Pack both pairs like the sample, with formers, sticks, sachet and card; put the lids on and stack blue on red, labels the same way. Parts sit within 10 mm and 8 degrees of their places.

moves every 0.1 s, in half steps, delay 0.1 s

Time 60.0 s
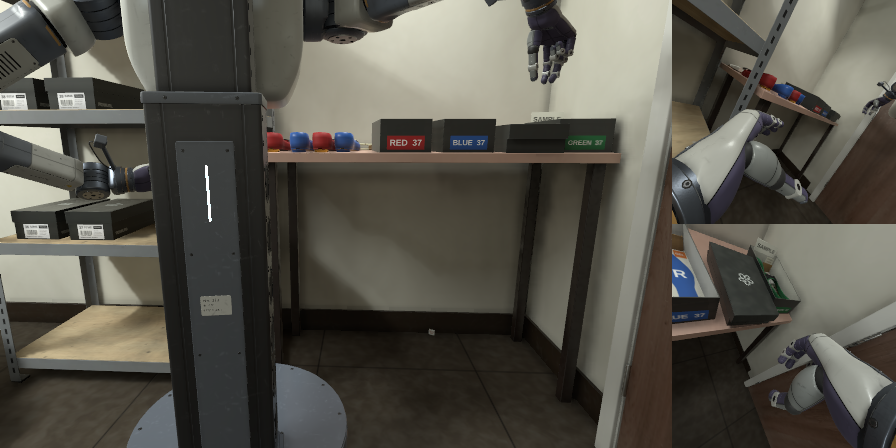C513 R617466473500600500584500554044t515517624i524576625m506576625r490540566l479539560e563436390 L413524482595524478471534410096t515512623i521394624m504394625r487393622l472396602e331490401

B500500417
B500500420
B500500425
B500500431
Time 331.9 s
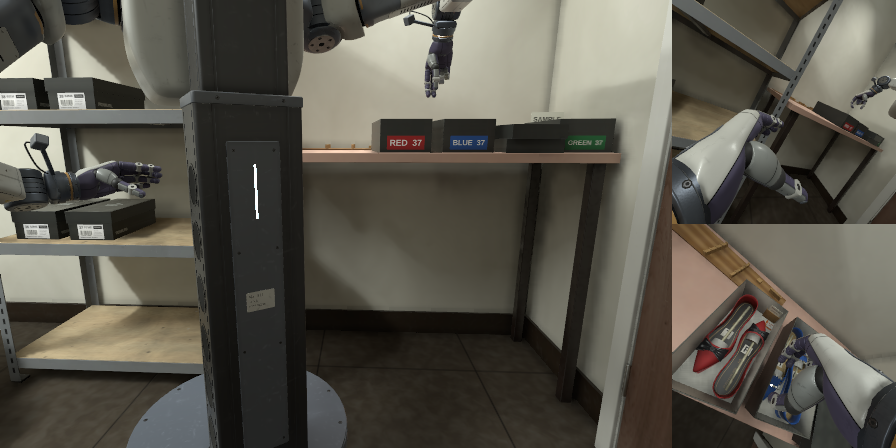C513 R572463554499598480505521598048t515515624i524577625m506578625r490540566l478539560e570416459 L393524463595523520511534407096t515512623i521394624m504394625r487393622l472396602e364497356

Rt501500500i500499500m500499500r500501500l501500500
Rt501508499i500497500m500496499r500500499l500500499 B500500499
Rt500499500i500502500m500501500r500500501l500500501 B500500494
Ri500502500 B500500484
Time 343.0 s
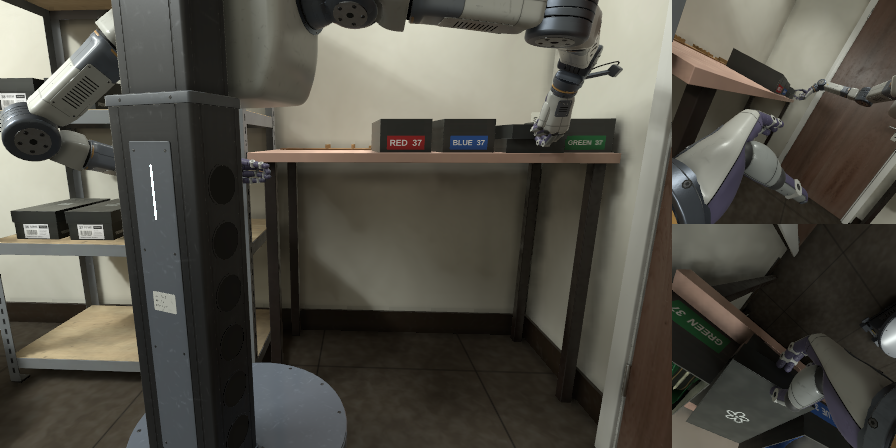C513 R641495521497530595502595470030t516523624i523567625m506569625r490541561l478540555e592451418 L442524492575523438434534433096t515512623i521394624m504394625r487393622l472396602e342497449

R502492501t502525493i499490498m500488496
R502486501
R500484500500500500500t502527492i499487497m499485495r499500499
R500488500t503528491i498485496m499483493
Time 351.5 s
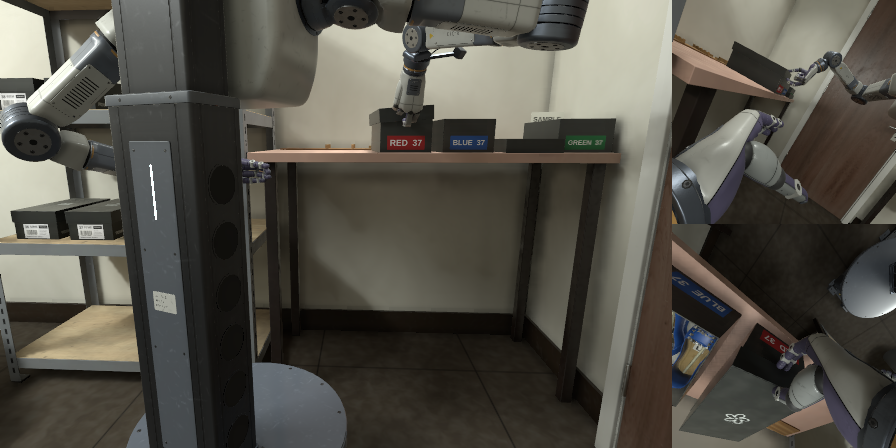C513 R549482530494533594495594467028t512525624i522566626m509570626r490543556l478542551e592450425 L442524492575523438434534433096t515512623i521394624m504394625r487393622l472396602e341497449

R501478506492500501500e501488516
R500472507492500501500e501486520
R499472509492500501500t509544480i499473489m503472485e501488520
R497468508497500498500t507535483i498458483m502498502e498490523
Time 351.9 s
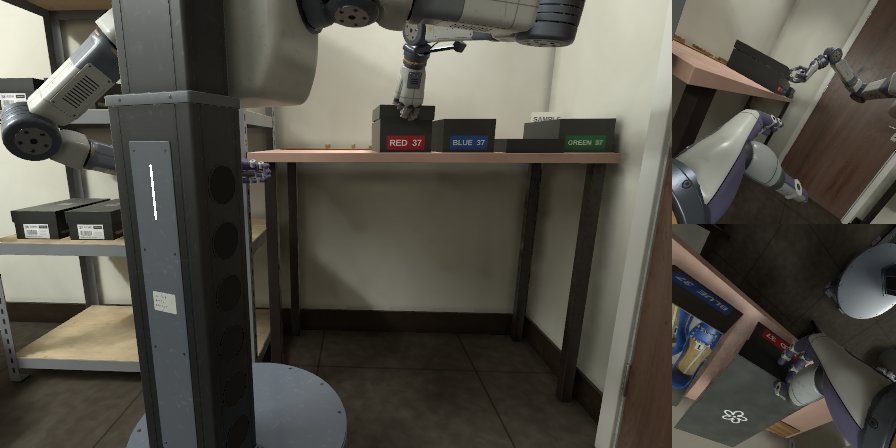C513 R550478531494537593495593463011t515534623i522575627m504546613r490543556l478542551e592449428 L442524492575523438434534433096t515512623i521394624m504394625r487393622l472396602e342497449

R495464507500500493500t508532484i498459485m500502506e498488523
R490454507499500487500t507533484i498458484m500503505e496486537
R485442511498498486500t505537479i498463488e495478545
R489456509500498490500
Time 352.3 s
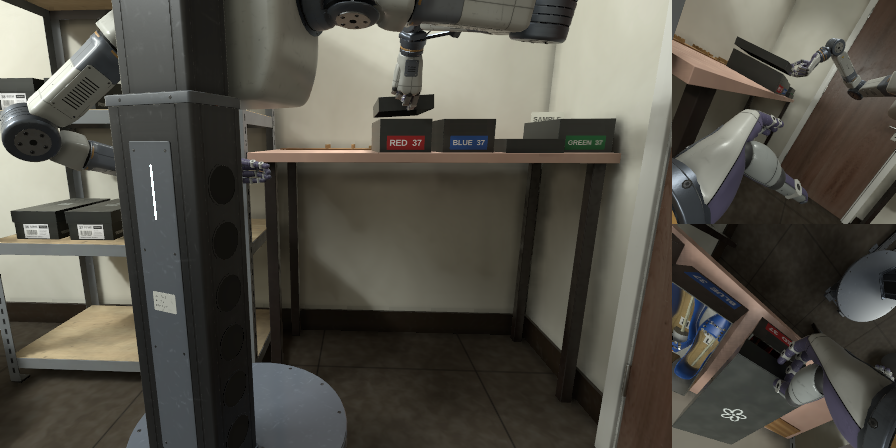C513 R548470532496539592500592461008t515535623i524575627m505542614r490543556l478542551e591446433 L443524492575523438434534433096t515512623i521394624m504394625r487393622l472396602e341497449

Rt506539478i497461487m500500503
hold
hold
R500500500
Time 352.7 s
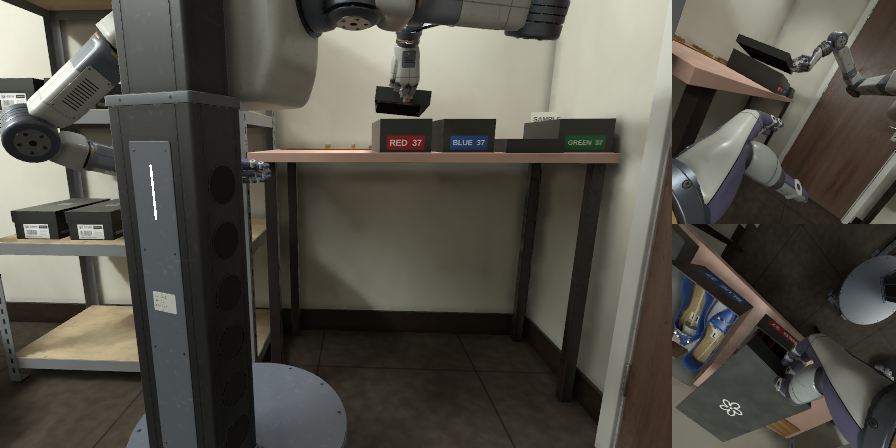C513 R547466533497539592503592461006t516538622i516578627m505541615r490543556l478542551e591444437 L443524492575523438434534433096t515512623i521394624m504394625r487393622l472396602e341498449

R498504496501500498500
R497510490501500496500
R496518485502500494500
R496520482500502493500m500500501
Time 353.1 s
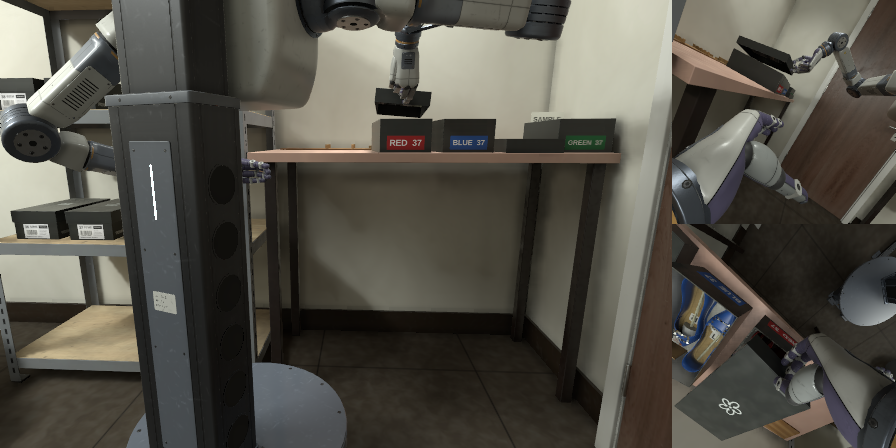C513 R547467532497539592505592461006t516538622i516578627m505541615r490543556l478542551e591444436 L442524492575523438434534433096t515512623i521394624m504394625r487393622l472396602e341498449

R496522482500500493500
R496520485500500493500
R495520487502500494500
R497518490502500494500
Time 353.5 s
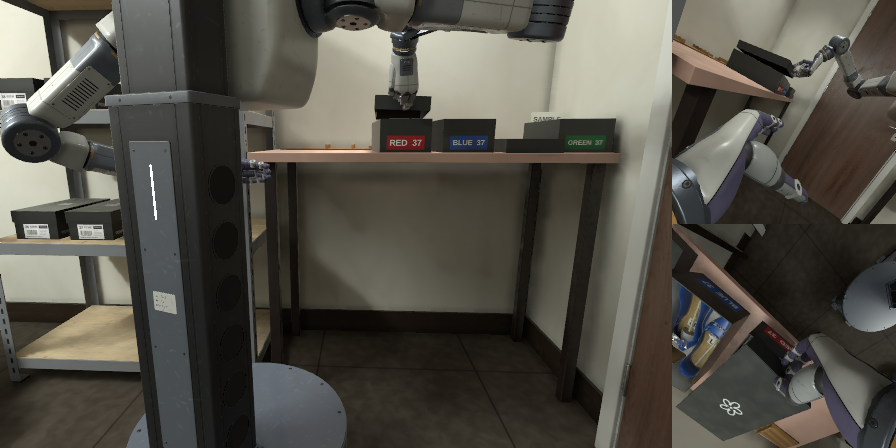C513 R546471529500539592509592461006t516538622i516578627m505541615r490543556l478542551e591446435 L442524492575523438434534433096t515512623i521394624m504394625r487393622l472396602e341498449

R497518493502500494500
R498518496502500497500
R500516497504500498500
R501512498504500498500
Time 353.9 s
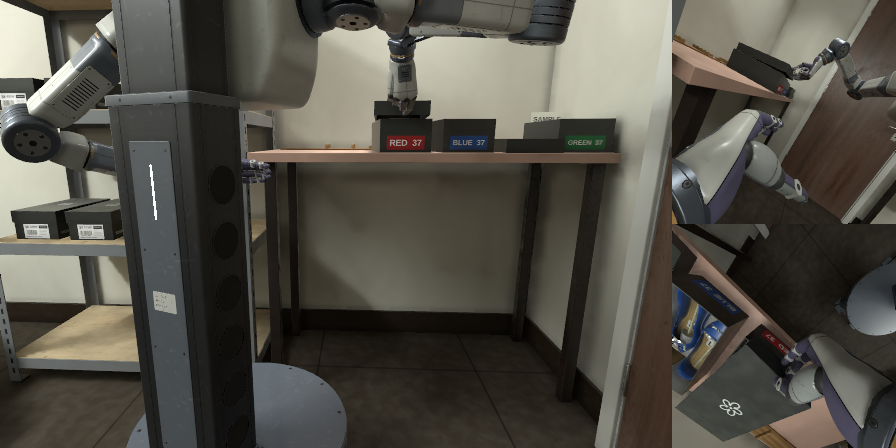C513 R546475528501538592512592462006t516538622i516578627m505541615r490543556l478542551e591447434 L442524492575523438434534433096t515512623i521394624m504394625r487393622l472396602e341498449

R501508498
R498504499t504536479m500499500
hold
hold
hold
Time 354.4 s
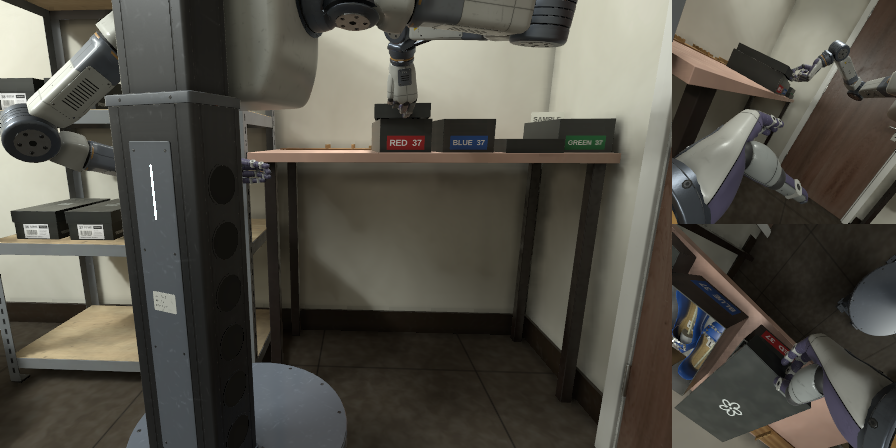C513 R546476527501537593513592463006t516538622i516578627m505541615r490543556l478542551e591448433 L442524492575523438434534433096t515512623i521394624m504394625r487393622l472396602e341498449

Rt502520492i504475495
Rt501500500i500501500m500499500
Rt500498500i499502501m500502501
Rt499496500i498504501m500505501
Rt499483500i500510500m500520505r500499502l500499501
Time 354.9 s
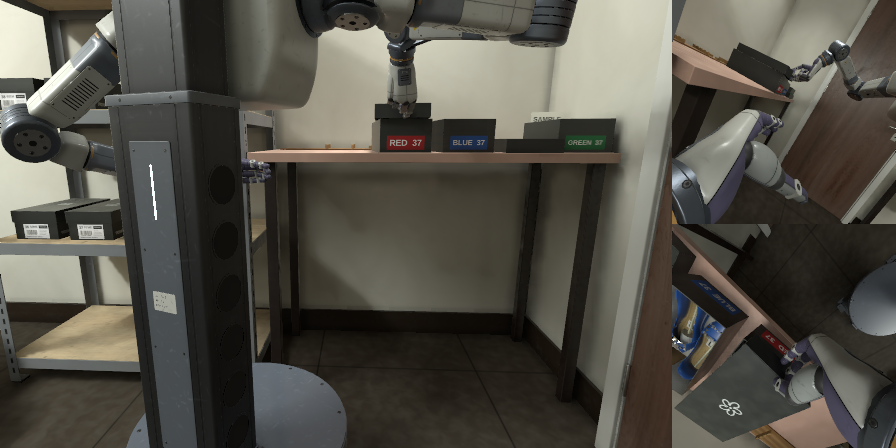C513 R546476527501537593513592464008t517537623i516580628m505541615r490543556l478542551e591448433 L442524492575523438434534433096t515512623i521394624m504394625r487393622l472396602e341498449

Rt499478501i504519497m500526507r500500504l500498505
Rt499482501i504519497m501530508r500499504l500499504
Rt499490501m501521505r500498506l501498504
Ri504503500m501513503r500498505l501499504
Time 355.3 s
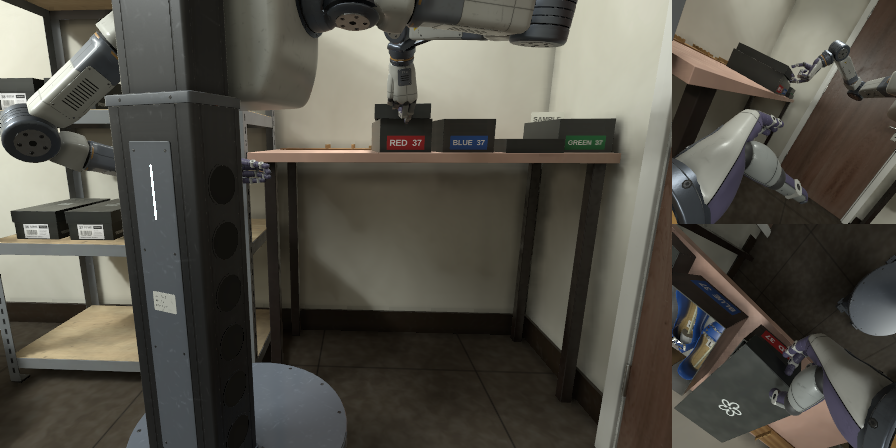C513 R546476527501537593513592463050t516517624i519597626m505567622r490542560l478540554e591448433 L442524492575523438434534433096t515512623i521394624m504394625r487393622l472396602e341498449

Ri504496500r500499504l501499504
Ri503494500l500500503
Ri501494499r500500502
Ri500493498m500501500
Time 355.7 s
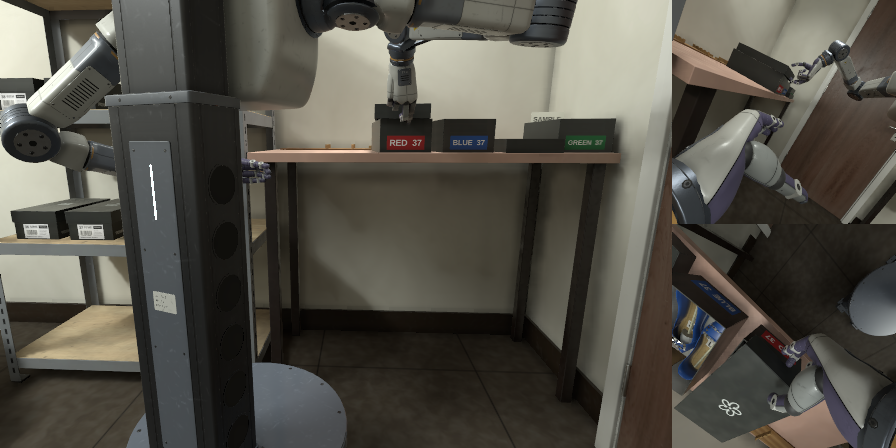C513 R546476527501537593513592463060t515513624i523597627m506580625r490540565l479539559e591448433 L442524492575523438434534433096t515512623i521394624m504394625r487393622l472396602e341498449

Ri500492499
Ri500491500
Ri500491500
Ri500493500
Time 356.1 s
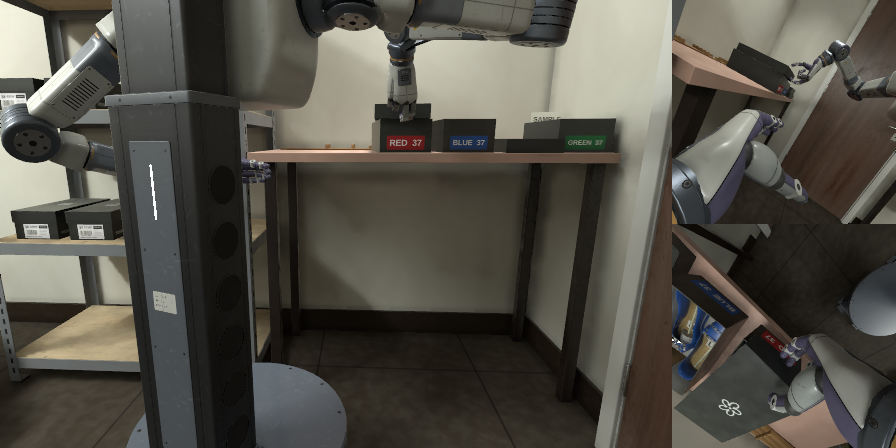C513 R546476527501537593513592463055t515513624i523587625m506580625r490540566l479539559e591448433 L442524492575523438434534433096t515512623i521394624m504394625r487393622l472396602e341498449

hold
R500502500
R501504498
R499506494
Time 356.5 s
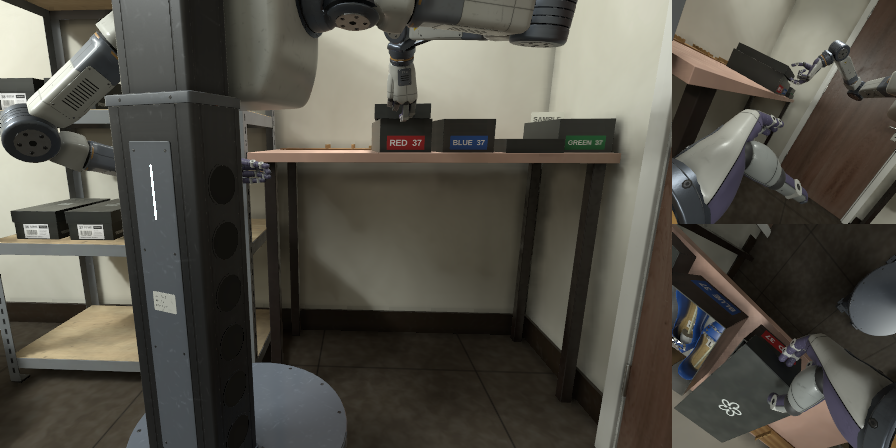C513 R546476527501537593513592464052t515513624i523580625m506580625r490540566l479539559e591448433 L442524492575523438434534433096t515512623i521394624m504394625r487393622l472396602e341498449

R498508489
R498508489502502501500
R499506492504506505500
R499504494504510508500
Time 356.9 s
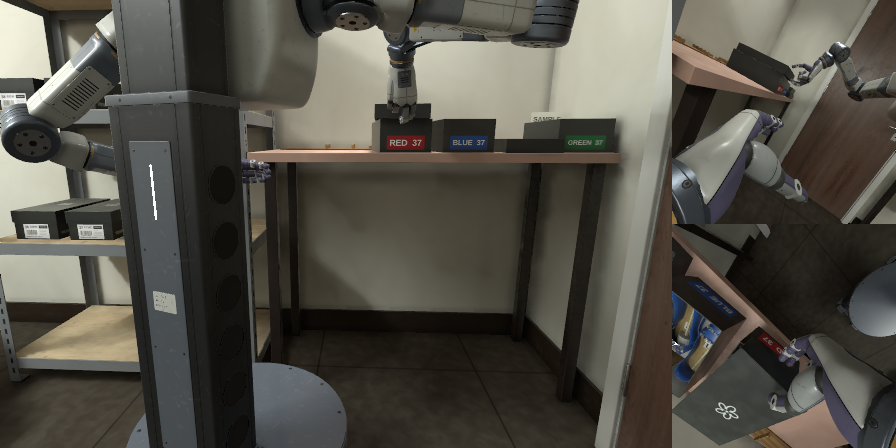C513 R545478526501536593513592464052t515513624i523580625m506580625r490540566l479539559e591448431 L442524492575523438434534433096t515512623i521394624m504394625r487393622l472396602e341498449

R498504496505512511500
R498506496506510509500
R497506498506510509500
R497504498504510508500
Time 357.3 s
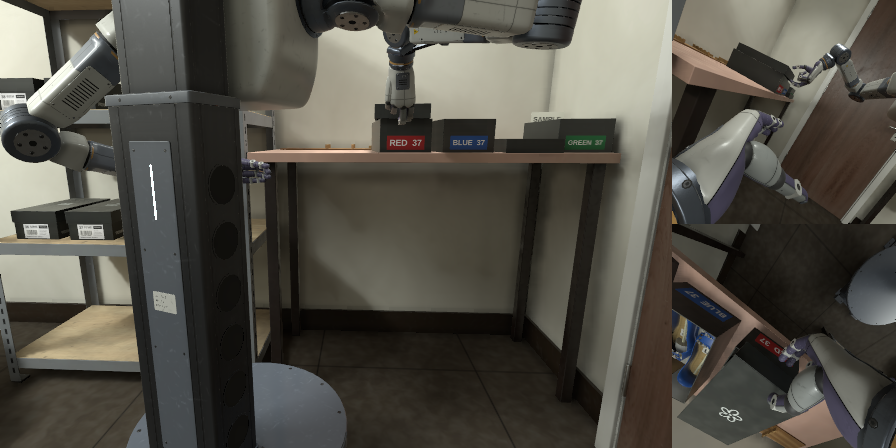C513 R545479525506533594504594466052t515513624i523580625m506580625r490540566l479539559e592449430 L442524492575523438434534433096t515512623i521394624m504394625r487393622l472396602e341498449

R497504498504512508500
R498504499504510508500
hold
hold
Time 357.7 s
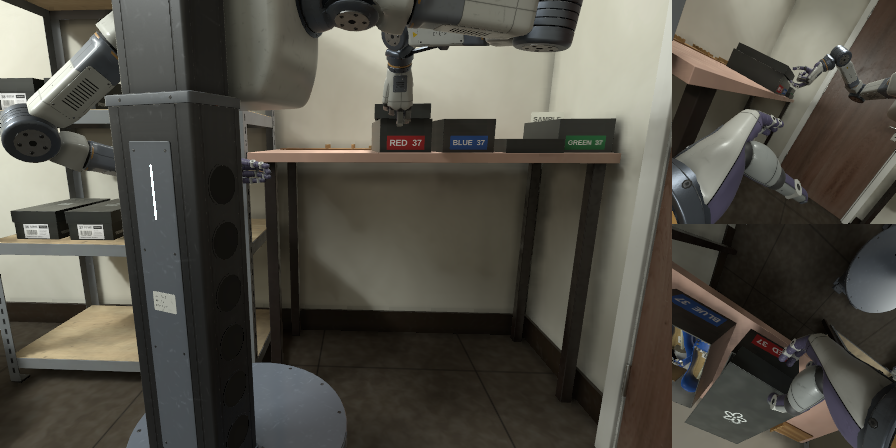C513 R545480524511531594497595469052t515513624i523580625m506580625r490540566l479539559e591450429 L442524492575523438434534433096t515512623i521394624m504394625r487393622l472396602e341498449

hold
R501502508501498498500t500504500i500498500m500498500
R504502518t501517498i500492499m500492498r500500498l500500499
R503506520t500506500i500497500m500497500r500500499l501500500
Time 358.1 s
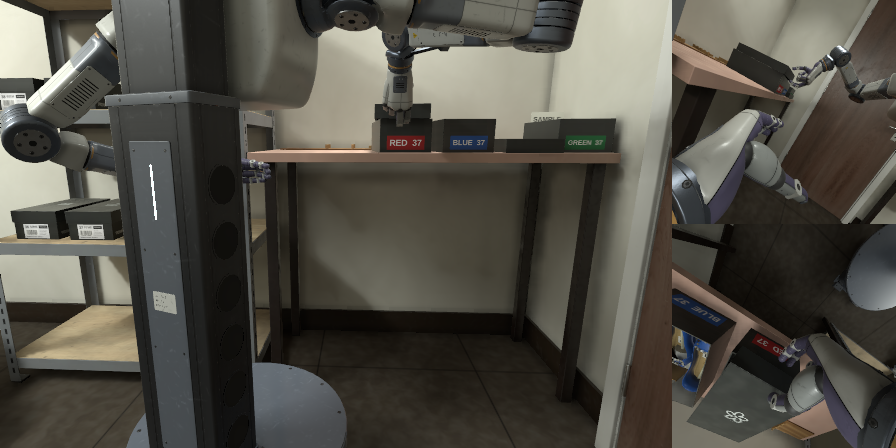C513 R545480525511530595497595470049t515515624i523579625m506579625r490540566l479539559e591450429 L442524492575523438434534433096t515512623i521394624m504394625r487393622l472396602e341498449

R502506514498500499500t501518497i499490499m500490498r500500498l501500498
R500504507t500493501i500501500m500501501r500500501l500500501
R500502503t500491501l500500501
Rt500488501i501505501m500503501
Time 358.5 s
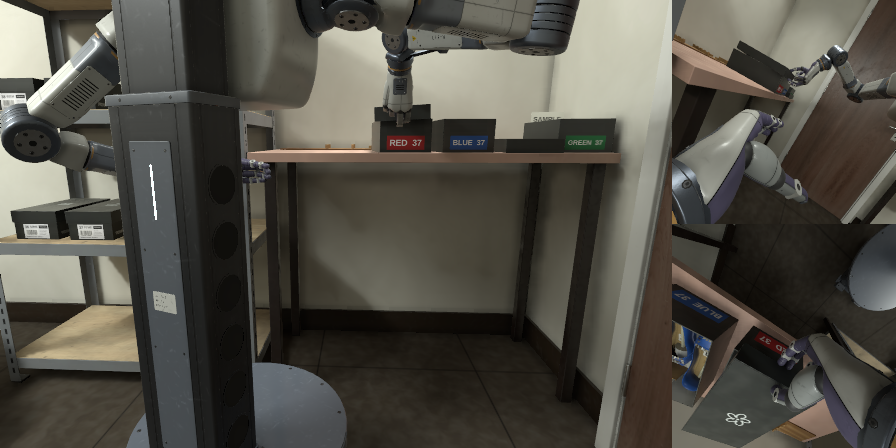C513 R545480528511531595497595470036t515523624i523573625m506574625r490540565l479539559e591451432 L442524492575523438434534433096t515512623i521394624m504394625r487393622l472396602e341498449

Rt500495500
Rt499500500i500501500m500501500
R500498500t500502500
R500496503t500502500
hold
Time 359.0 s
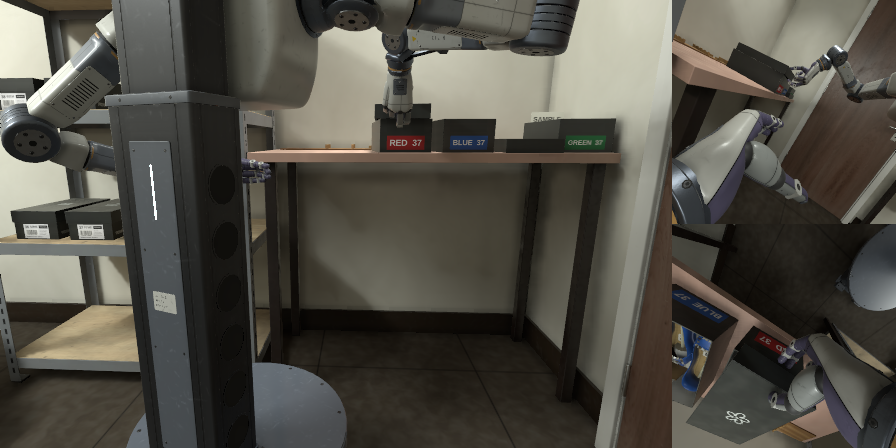C513 R545481528511531595497595469046t515516624i523577625m506577625r490540566l479539560e591451432 L442524492575523438434534433096t515512623i521394624m504394625r487393622l472396602e341498449

R500500503
hold
R500502500
R500502500
hold
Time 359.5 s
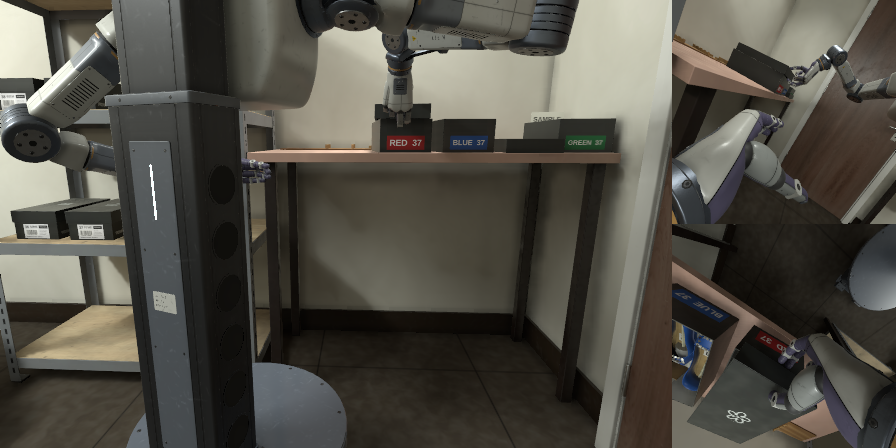C513 R546480528511531595497595470045t515517624i523577625m506577625r490540566l479539560e591451432 L442524492575523438434534433096t515512623i521394624m504394625r487393622l472396602e341498449

hold
Rt500505500i500496500m500495500
hold
Rt500505500i500496500m500495500
Rt500499500i500496500m501500500
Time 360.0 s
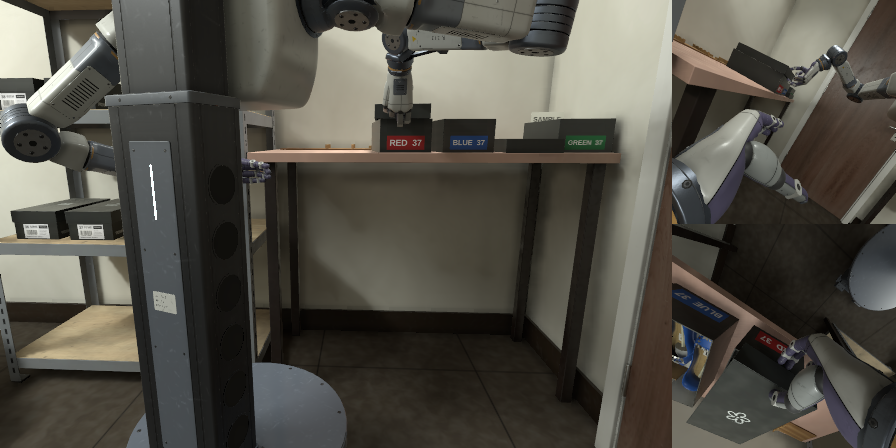C513 R546481528511531595497595470039t515519624i523574625m506573625r490540566l479539560e591451432 L442524492575523438434534433096t515512623i521394624m504394625r487393622l472396602e341498449

Ri500499500
Rt501518497i499493499m500492498r500500499l500500499
Rt503535489i499485496m499483494r500500497l500500497
Rt505546481i498478493m498478491l501500497
Rt505540482i498482494r500500497
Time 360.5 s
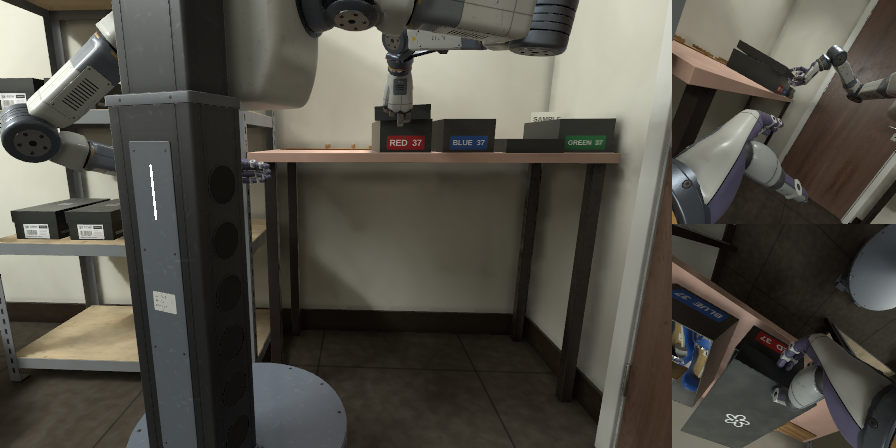C513 R546481528511531595497595469030t515525624i523569625m507572625r490540564l479539558e591451432 L442524492575523438434534433096t515512623i521394624m504394625r487393622l472396602e341498449

Rt506541481i498478493m499475489r500500497l501501497
Rm499474489
Rr500500497
Rm498473488r500500497l500500498
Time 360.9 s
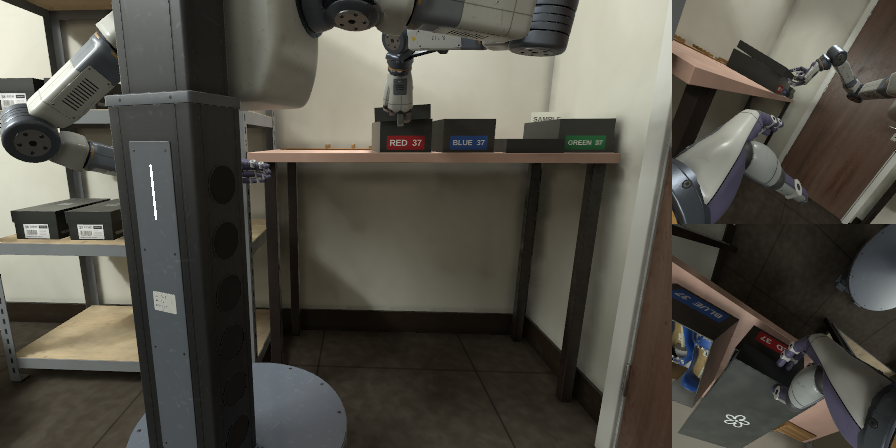C513 R546481528511531594497595469029t514527624i523569625m506572626r490540561l479540554e591451432 L442524492575523438434534433096t515512623i521394624m504394625r487393622l472396602e341498449

hold
R500492500
R500480500r500501498l500501498
R500466503500498500500
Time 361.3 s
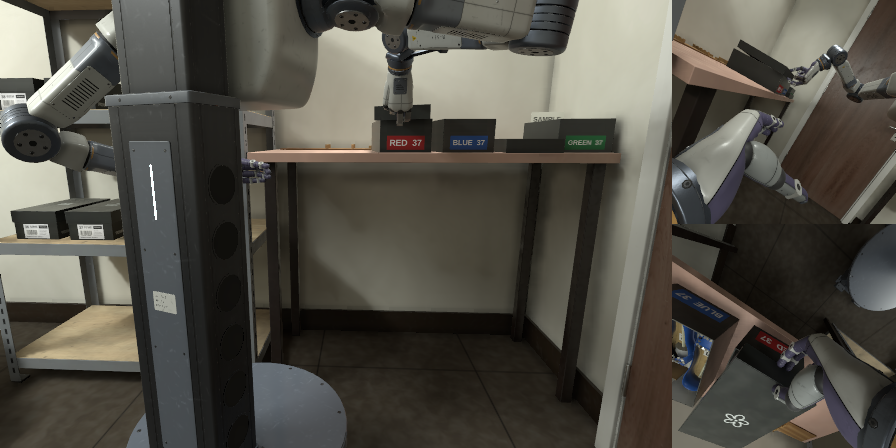C513 R546480528511531594497595469029t514527624i523569625m505572626r490540558l479540553e591451432 L442524492575523438434534433096t515512623i521394624m504394625r487393622l472396602e341498449

R503460507496496499500
R503458510493494500500r499501499l500501499e501474513
R505456511491494499500
R505458513490492497500
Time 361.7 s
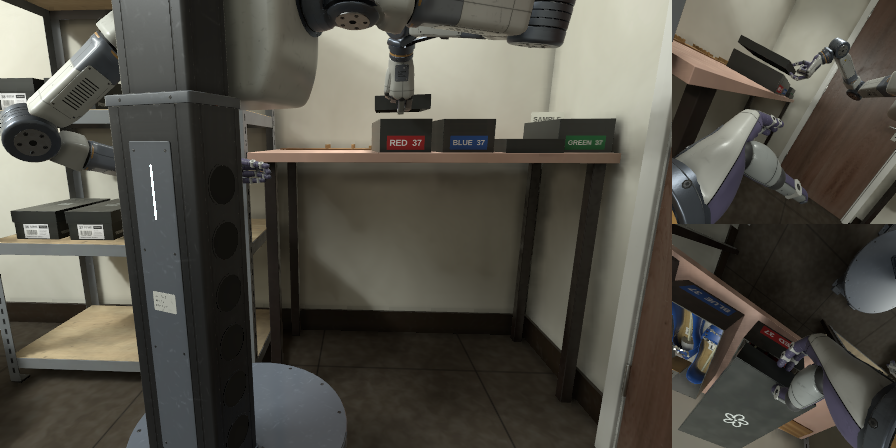C513 R546472530508534594498594466029t514527624i523569625m505572626r490541556l478541551e591448435 L442524492575523438434534433096t515512623i521394624m504394625r487393622l472396602e341498449

R506464516488490496500i498477492r500502499
R507476517486490495500
R507490517486490495500
R505500513490492497500
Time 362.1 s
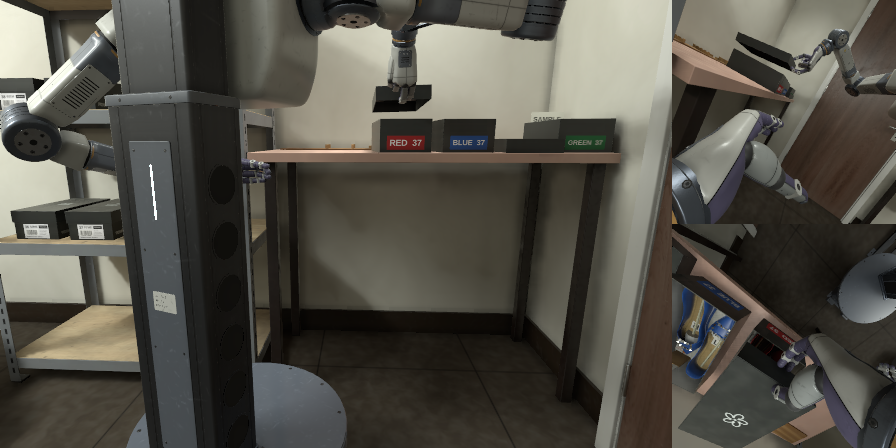C513 R547466533503543590503590457029t515527624i522570625m504571626r490543556l478542551e590444440 L442524492575523438434534433096t515512623i521394624m504394625r487393622l472396602e341497449

hold
hold
R500500500501500498500
Rt505540482
